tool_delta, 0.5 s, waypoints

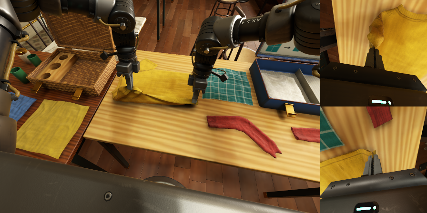R 155 489 378, -5 96 -27, -18 -27 -95, 4. L -132 443 419, -5 97 -23, 19 24 95, 3. Base. Head 10 55. Camera 554, 0 82 57, 100 0 0

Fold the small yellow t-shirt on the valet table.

R501524507500500500496 L500476506500500500499 B523500501
